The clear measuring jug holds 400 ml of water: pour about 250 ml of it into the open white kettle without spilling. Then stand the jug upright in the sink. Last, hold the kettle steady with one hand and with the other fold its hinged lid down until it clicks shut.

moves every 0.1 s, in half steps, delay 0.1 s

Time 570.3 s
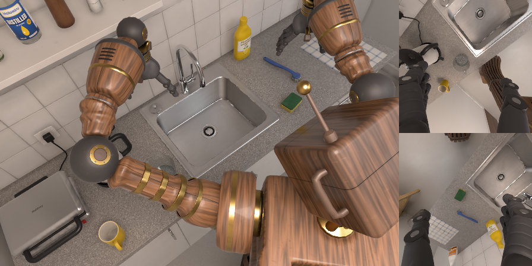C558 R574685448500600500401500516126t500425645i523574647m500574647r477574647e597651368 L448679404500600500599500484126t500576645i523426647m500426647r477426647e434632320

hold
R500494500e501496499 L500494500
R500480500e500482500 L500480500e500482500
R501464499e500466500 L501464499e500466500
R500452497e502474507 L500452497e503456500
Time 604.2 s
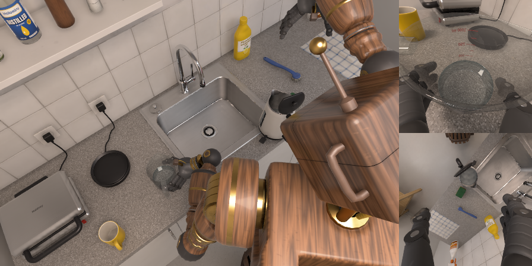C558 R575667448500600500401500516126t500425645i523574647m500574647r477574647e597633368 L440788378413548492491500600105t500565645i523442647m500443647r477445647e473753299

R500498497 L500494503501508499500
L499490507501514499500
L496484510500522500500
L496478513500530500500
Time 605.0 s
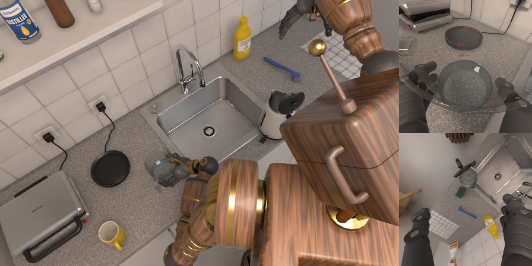C558 R574666447500600500401500516126t500425645i523574647m500574647r477574647e597632368 L439782384417550524527499596105t500565645i523442647m500443647r477445647e463748289

L514476529500546503500
R503498500 L518480525501548501500
L521484522501548501500
L522488523501546501500
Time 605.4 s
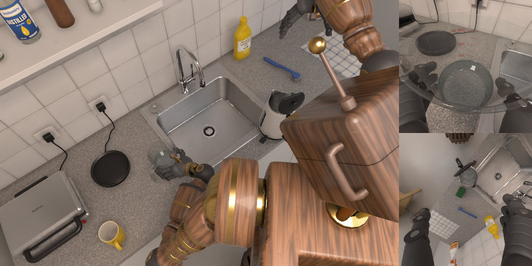C558 R575667448500600500401500516126t500425645i523574647m500574647r477574647e597633369 L443778391430548552560500580105t500565645i523442647m500443647r477445647e451738283

L525490523501546501500
L528494526499546501500
L531498525499546501500
L532498527500546500500
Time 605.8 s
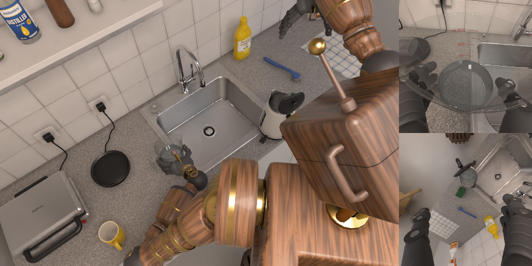C558 R574666448500600500401500516126t500425645i523574647m500574647r477574647e597633369 L449777397452548573584500555105t500565645i523442647m500443647r477445647e438726282

R501498496 L534498522501546499500
L535500521501546499500
R500500497 L534502522500546500500
L535502527500546500500
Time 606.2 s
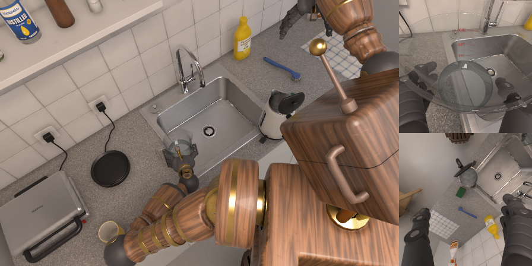C558 R574666447500600500401500516126t500425645i523574647m500574647r477574647e597633369 L457778403480548586597500522105t500565645i523442647m500443647r477445647e428713288

R501500501 L538500527501546501500
L538498524503546500500
L538496521501546499500
L539494519500548500500
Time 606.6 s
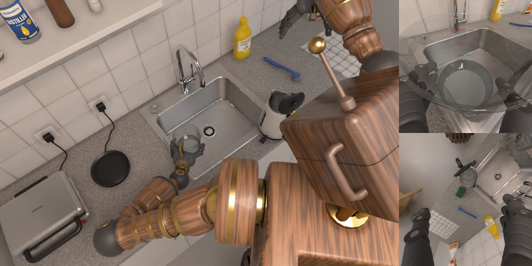C558 R574667448500600500401500516126t500425645i523574647m500574647r477574647e597633369 L466779409511547588599500488105t500565645i523442647m500443647r477445647e422705296

L538492521500546503500
L528492517500532503500
L519494509500518500500
L514492505500514500500
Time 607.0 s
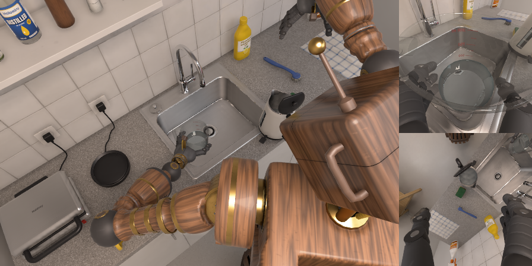C558 R574667448500600500401500516126t500425645i523574647m500574647r477574647e597632368 L473778412535548581592501460105t500565645i523442647m500443647r477445647e420702302

L514492505501514501500
L512494505500512503500
L510498504499512501500
L515492508501514501500
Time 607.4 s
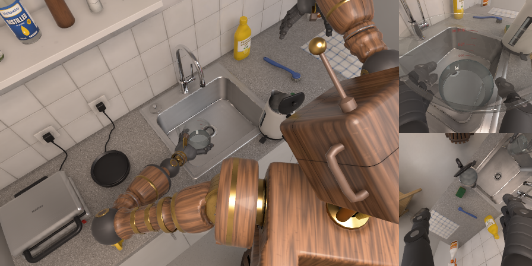C558 R575666448500600500401500516126t500425645i523574647m500574647r477574647e597632368 L476777414542548577587502451105t500565645i523442647m500443647r477445647e420703303

L520486513504520501500
L523486510503524503500
L525486512503524503500
R503498497 L533484520504526504500
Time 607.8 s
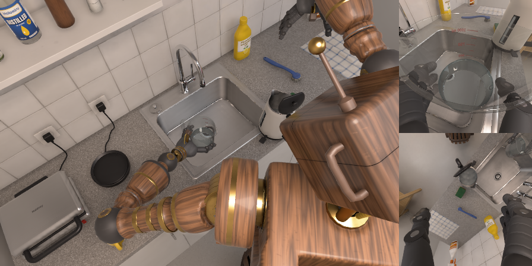C558 R574667448500600500401500515126t500425645i523574647m500574647r477574647e596632368 L480775416553548570579504438105t500565645i523442647m500443647r477445647e421705304

L550478534506534508500
L567470548509540514500
L579464561516536518500
L587458568521532519500
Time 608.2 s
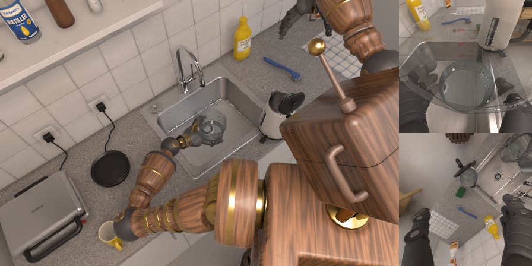C558 R574667448500600500401500516126t500425645i523574647m500574647r477574647e597632368 L492771424566549557559514421105t500565645i523442647m500443647r477445647e429720309

L591454569524526519500
L590452571525518520500
L587452571526512519500
L587450571528510517500
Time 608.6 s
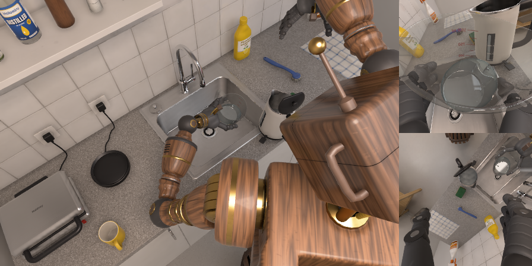C558 R574667448500600500401500516126t500425645i523574647m500574647r477574647e597632368 L512762440568549554541535416105t500566645i523442647m500443647r477445647e451741323

L588448569528508517500
L587446568528504517500
L582448561525502514500
L576450553523500513500
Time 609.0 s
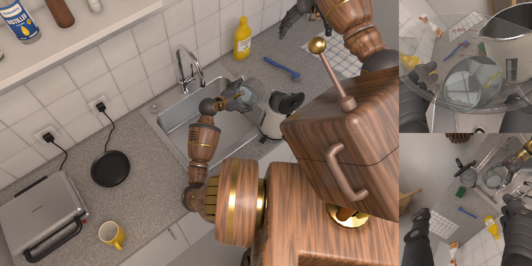C558 R574667448500600500401500516126t500425645i523574647m500574647r477574647e597632368 L531752456565546560531556423105t500566645i523442647m500443647r477445647e476750338

L564454545520500510500
L553462537516500509500
L541468526515498508500t500460500i500517501m500520500r500522500
R498496496 L531474517510498507500
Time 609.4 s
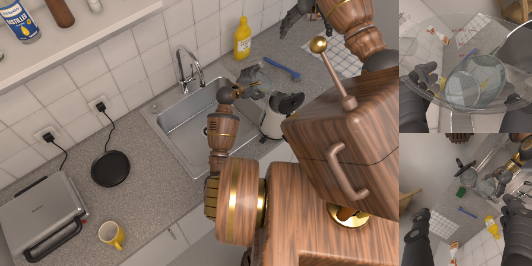C558 R575667448500600500401500516126t500425645i523574647m500574647r477574647e597632368 L545744466562543566525569432105t500566645i523442647m500443647r477446647e495750347

L520482510507500504500
L510488507
hold
L499496499
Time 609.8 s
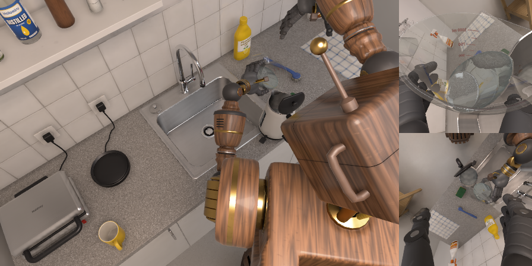C558 R575667448500600500401500516126t500425645i523574647m500574647r477574647e597633369 L549741468560542568523572435105t500566645i523442647m500443647r477446647e501749350

hold
hold
hold
hold
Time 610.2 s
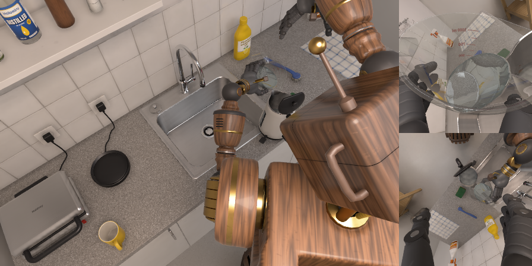C558 R574667448500600500401500516126t500425645i523574647m500574647r477574647e597633369 L549741468560541568524572435105t500566645i523442647m500443647r477446647e501749350

L503496494
hold
hold
L498494496
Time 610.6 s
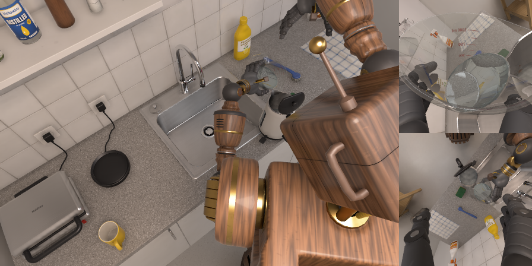C558 R575667448500600500401500516126t500425645i523574647m500574647r477574647e597632368 L549741468560542568524572435105t500566645i523442647m500443647r477446647e502749350

R500498497
hold
hold
hold
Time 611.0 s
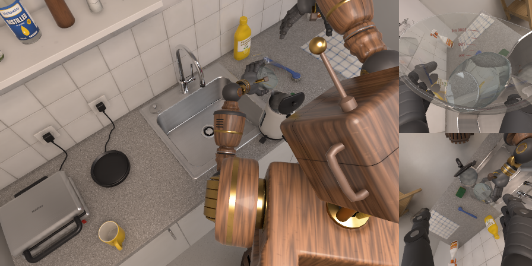C558 R575667448500600500401500516126t500425645i523574647m500574647r477574647e597632368 L549741468561542568524572435105t500566645i523442647m500443647r477446647e501749350

hold
L500494494501500501500
R501498496
L503496500
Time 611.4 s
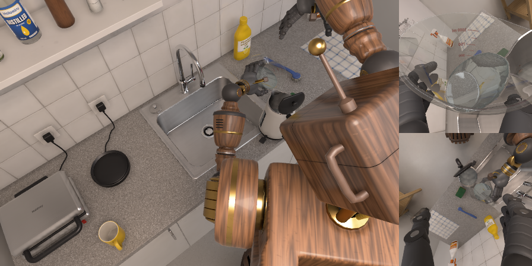C558 R574666448500600500401500516126t500425645i523574647m500574647r477574647e597632368 L549741467560542568523572435105t500566645i523442647m500443647r477446647e501749349

hold
R501498499
hold
hold
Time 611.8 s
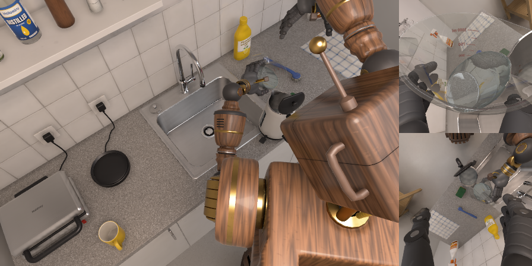C558 R575667448500600500401500516126t500425645i523574647m500574647r477574647e597632368 L549741468560542568523572435105t500566645i523442647m500443647r477446647e502749350

R497498494
hold
hold
hold
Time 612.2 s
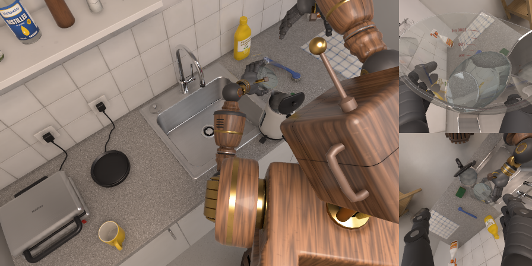C558 R574667448500600500401500516126t500425645i523574647m500574647r477574647e597632368 L549741468560542568523572435105t500566645i523442647m500443647r477446647e502749350

hold
R500498497 L500496497
hold
hold
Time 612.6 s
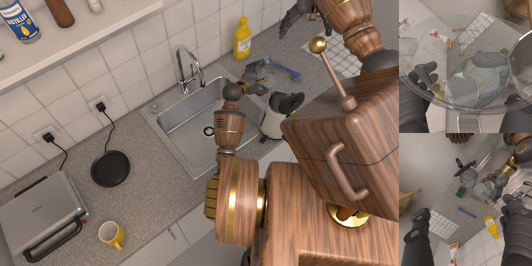C558 R575667448500600500401500516126t500425645i523574647m500574647r477574647e597632368 L549741468560542568523572435105t500566645i523442647m500443647r477446647e502749350

R500496494
hold
L499496499
hold
